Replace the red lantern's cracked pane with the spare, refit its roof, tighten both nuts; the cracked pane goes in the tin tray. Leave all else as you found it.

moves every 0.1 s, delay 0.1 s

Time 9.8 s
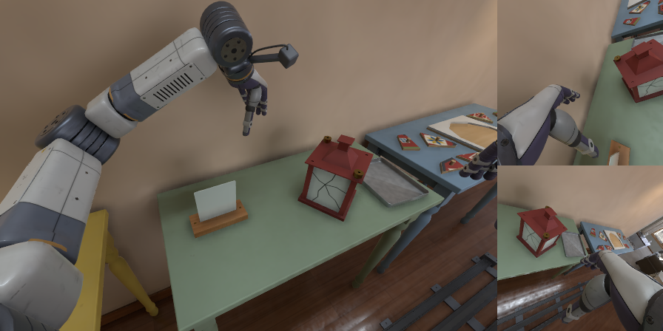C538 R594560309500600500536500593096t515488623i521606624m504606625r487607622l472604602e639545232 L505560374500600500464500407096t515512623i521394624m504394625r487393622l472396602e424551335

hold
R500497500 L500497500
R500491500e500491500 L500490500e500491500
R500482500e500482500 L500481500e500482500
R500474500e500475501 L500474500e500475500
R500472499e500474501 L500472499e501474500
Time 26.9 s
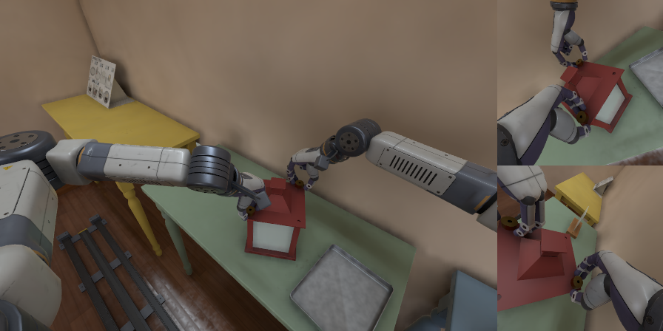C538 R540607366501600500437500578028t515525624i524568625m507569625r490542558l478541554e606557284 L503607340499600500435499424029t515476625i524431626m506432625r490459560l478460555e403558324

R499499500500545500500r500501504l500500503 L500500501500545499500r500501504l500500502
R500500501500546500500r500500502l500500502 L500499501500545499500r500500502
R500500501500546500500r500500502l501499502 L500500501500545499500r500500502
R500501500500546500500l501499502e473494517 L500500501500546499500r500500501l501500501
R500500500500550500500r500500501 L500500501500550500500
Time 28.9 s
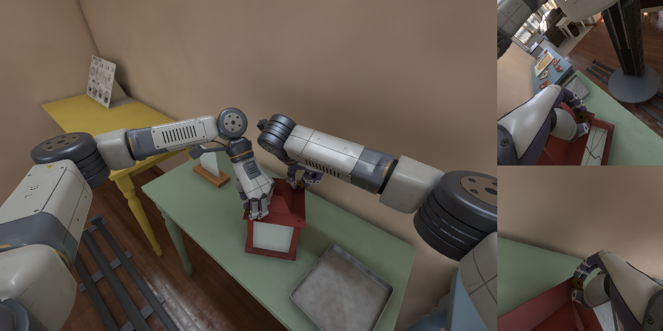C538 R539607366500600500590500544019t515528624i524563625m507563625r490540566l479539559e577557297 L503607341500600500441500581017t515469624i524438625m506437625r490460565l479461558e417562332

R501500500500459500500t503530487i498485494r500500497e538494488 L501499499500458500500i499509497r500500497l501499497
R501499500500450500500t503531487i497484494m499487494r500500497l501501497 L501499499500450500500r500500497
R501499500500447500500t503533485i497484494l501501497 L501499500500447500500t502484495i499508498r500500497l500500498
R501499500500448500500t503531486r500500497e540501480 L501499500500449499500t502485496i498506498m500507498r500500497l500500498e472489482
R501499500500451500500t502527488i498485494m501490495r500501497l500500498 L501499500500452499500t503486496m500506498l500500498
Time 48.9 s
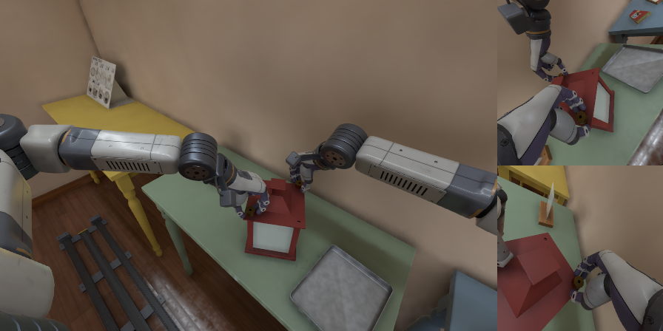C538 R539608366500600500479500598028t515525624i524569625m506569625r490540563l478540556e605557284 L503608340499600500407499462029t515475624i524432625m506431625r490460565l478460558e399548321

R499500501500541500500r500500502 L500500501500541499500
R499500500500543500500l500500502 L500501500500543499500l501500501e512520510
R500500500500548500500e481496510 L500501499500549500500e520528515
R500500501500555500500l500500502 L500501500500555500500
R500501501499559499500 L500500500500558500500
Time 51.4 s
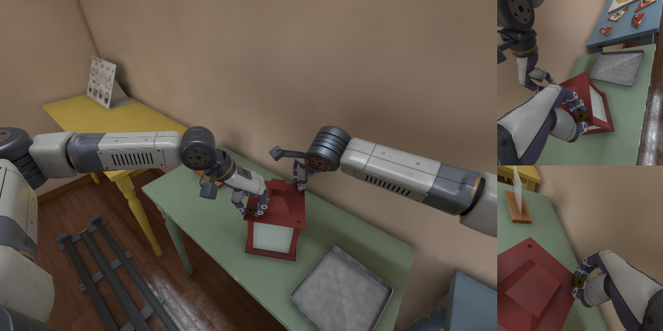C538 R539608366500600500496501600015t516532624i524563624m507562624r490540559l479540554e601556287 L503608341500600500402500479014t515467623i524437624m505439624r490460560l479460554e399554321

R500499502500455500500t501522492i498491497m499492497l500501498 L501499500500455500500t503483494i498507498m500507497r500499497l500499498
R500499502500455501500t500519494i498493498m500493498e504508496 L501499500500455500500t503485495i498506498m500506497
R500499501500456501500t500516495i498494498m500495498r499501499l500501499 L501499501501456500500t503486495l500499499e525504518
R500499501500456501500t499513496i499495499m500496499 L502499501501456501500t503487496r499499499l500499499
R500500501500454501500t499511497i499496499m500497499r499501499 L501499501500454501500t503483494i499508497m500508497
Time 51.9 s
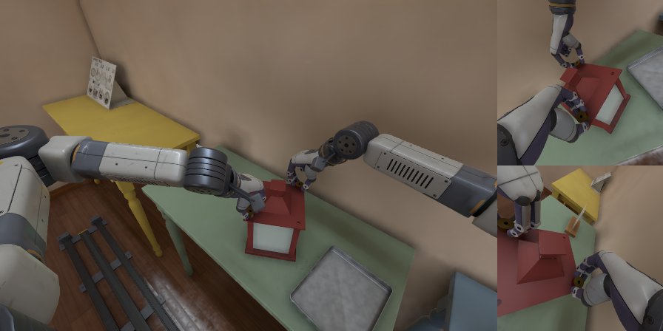C538 R539608366501600499429501570016t516532624i523564625m506562625r490541557l478541551e605559284 L503608341501600500443500418016t514468623i524437624m506438624r490459557l479459552e403554324

R500499501500452501500t499511496r500502499 L501499501500452501500t504475490i498512496m500511495r499498499
R499499501500453501500i499495498 L501499501500452501500t505471487i498513495m499513494e549502523
R499500501500454501500t498512496i499494498m500496498 L501499501500454501500t505470487i497513495e550494520
R499499500500460500500t499516494i499492497m500494497 L501499501500460501500t506469487i497515495m499515494
R499499500500474500500t500522492i498489497m500491496 L501499502501474501500
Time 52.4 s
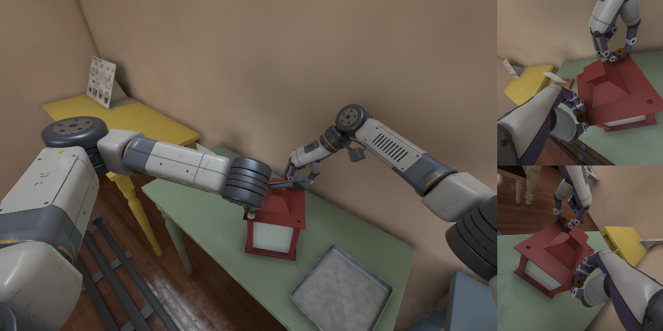C538 R539608367500600500400500500016t516532624i524564625m506563625r490543556l478542551e590564292 L503608340501600499517499402015t514468623i523437624m505439624r490457556l478458551e424556335

Rt500526490i498487496m500489495e482497506 L500499501t505470487m501513494e514487503
Rt501528488i498486496m500488495 Lt505474489i498512496m501511495
Lt504478492i499510497m501509496
Rt500523491i498489496m500490496 Lt503482494i499508497m500507497
Rt499516495i498493498m500494498l500500499 Lt503485496i499507498m500506498
Rt499511496i499495498m500496498 Lt502490498i499505499m500504499
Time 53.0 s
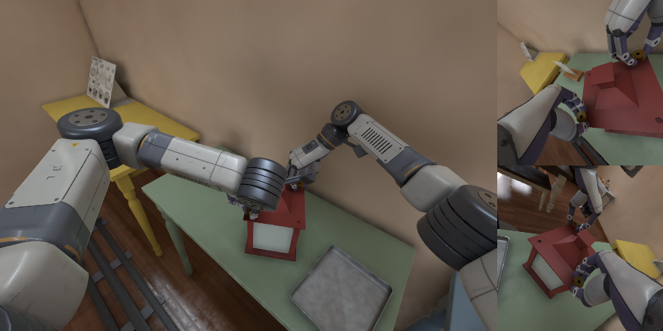C538 R540608367500600500401500485015t516532624i524563625m506562624r490543556l478542551e580563296 L503608340501600500533500405016t515468624i524437625m506439625r490457556l478458551e431552337

R499499500500504500500t500504499i500498500m500499500l500500501 L501499501500504501500t500497500i500501500m500501500e497495500
R499500500500511500500t500499500i501501500m500501500l500500501 L501499501500511501500t500501500i500499500m500499500e491491498
R500500500500526500500t500498500i500503500m500503500e538503486 L500500501500526501500t500503499i500497499m500497499
R500500500500540500500t500497500i500505500m500505500 L500500501500540501500t501504499i500495500m500495499
R500499499500546500500m500503500 L500499501500547501500
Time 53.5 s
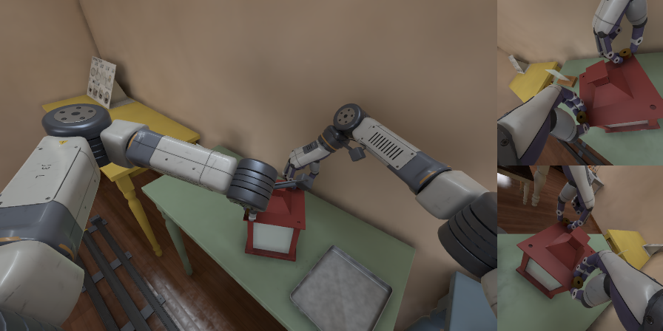C538 R539608367501600500400501508021t515529624i524565625m505564624r490543556l478542551e587564293 L503608341500600500510500400021t515472624i524435624m505436625r490457556l478458551e427550335

R500500499500547501500t501499499i500501500 L499500500500548500500i500499500e452500478
R500500499501546501500t500498500m500501500r500499502l501500501 L499500500500546500500
R500500500501546500500i499500500r500498503l501499503 L499500501500545500500t500501500m500499500r500502503l500500502
R499500500500545500500i500501500m501502500r500498507l501498505 L499501501500545500500t500501501i500499501m501498501r500502506l500501504
R499499500500544501500t499499500r500499504l500499503e502487500 L499501501500544500500r500501504l501503504
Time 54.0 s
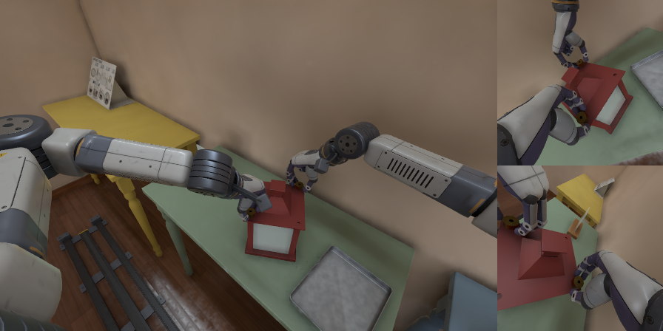C538 R539609366501600500436500577026t516526624i524568625m505567625r490542558l478541553e605560284 L503609341500600500436500423026t515474623i524433624m505433624r490459557l478458552e406550326

R499500500500543501500 L499501501500543500500r500500503l501502505e486496489
R500500501500543501500t500499500r500500502l500500502 L500500501500542500500i500499500r500500502l500500503
R500498502500541500500t500499500 L500498501500541499500l500500503
R500501500500541500500 L500500501499541499500r500500502
R500500500500542500500r500500502l500500502e486500509 L500500501500541500500r500500502l501501502e509519508
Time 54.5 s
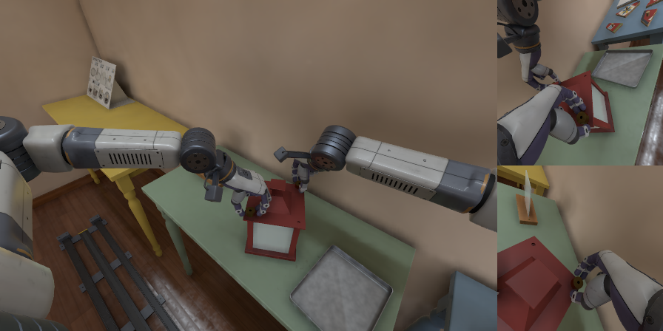C538 R539608366500600500502500600028t515525624i524569625m506568625r490541563l478540557e602554286 L503608341500600500401500485029t515475624i524431625m506431625r490459563l478460558e399549321

R500500500500547500500e467497518 L500501500500546500500r500500502e519529514
R500500501500553500500r500500502l501500501 L500502499500553500500r500500502
R499501501500557499500r500499501 L500501500500557500500
R499500500499557500500r500499501l501499501e446505519 L500499500500558500500r500500501
R499500499499541500500 L500499500500541500500
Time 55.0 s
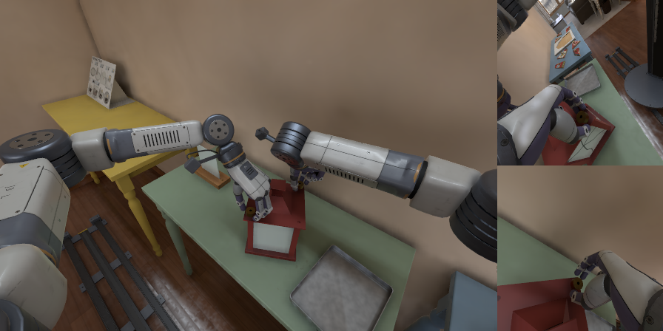C538 R539608367500600501578500563029t515525624i524569625m506568625r490541565l479540559e586554294 L503608341500600500424500565029t515475624i524431625m506431625r490459565l479461559e409558328

L501500500500519500500
R500501498500505499500 L500500499
R500500499
hold
Rt500504500i500496500m500496500 Lt500495500i500505500m500505500
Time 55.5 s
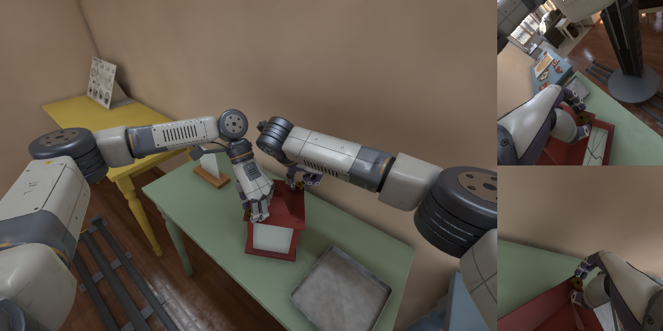C538 R539609366500600500592499540029t515525624i524569625m506568625r490540566l479539560e575555297 L503608341500600500444500583029t515475624i524431625m506431625r490459566l479461559e418560332

R500500501499499500500
Rt500504500 L500500500500499500500t500495500i500505500m500505500
R500500500500498501500t500499500i500496500m500497500 Lt500497499i500501499m500501499
R500500500501495501500t501509498i499497499m500498499r500500499l500500499 L500500500500495500500t501484495i499506498m499506497r500500499l500500498
R500500500500487500500t502525492i498489497m499490496r500500497l500500498 L500500500500487500500t503472489i498512496m499512494r500500497
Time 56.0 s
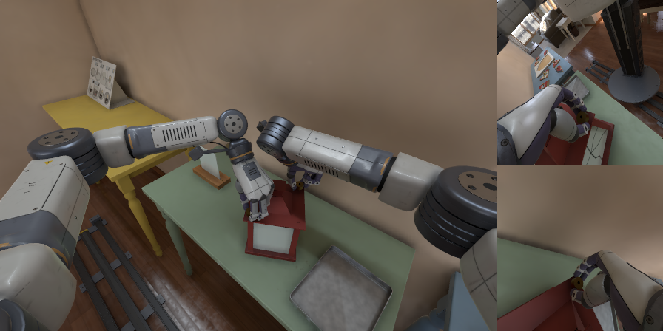C538 R539609366500600500591500542021t515527624i524564625m506564625r490540566l479539560e575555297 L503608341500600500443500582020t515471624i524436625m506436625r490459566l479461559e418560332

R500500500500475500500t505541481i497482493m499482492l501500497 L500500499500475500500t505462481i497518493m499518491l501500497
R501499500500460500500t506544476i497479491m499479490r500500497 L501500499500460500500t505462480i497519492m499518491r500500497
R502499500500451500500t505541478i497479491r500500497l501501497e545492483 L501499499500450500500t505463482i497518493m499519492r500500497l501499497
R502499500500448500500t504538481i497481493m498481491r500500497 L501499500500448500500t504471487i498514495m500515494e467491480
R501499501500450500500t502533485i498485495m496484493r500500497l500500498 L501499501500451499500t502477492i498511497m501511496r500500497l500500498
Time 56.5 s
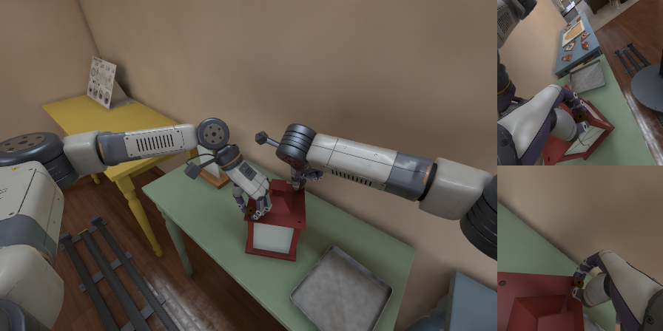C538 R539608366500600500553500585015t516532624i524561624m510563624r490540562l479540556e589553293 L503608341499600500407499536015t515468623i523438624m504438624r490460561l479461555e407559326

R501500501500453501500t501526489i498489496m496488495r500500497l500500498 L501499501500454499500t502479492i499509497m501509496r500499497l500500498
R502500501500455501500t500518494i499493498m499492497l500500498 L501500501500455500500t501484495i499507498m500507497l500500498
R502500501500456501500t499510497i499497499m500496499r500501497l500501498e522504486 L501500501500456500500t500489497i499505499m500505498r500499497l500499498
R501500501501456500500t499506498i499498499m501497499l500501498e516502490 L501500501500457500500t501488497m500507498l500499498
R501500501501456500500t498504499i500499500m501499500 L500500501500456500500t501485495i499506498r500499498
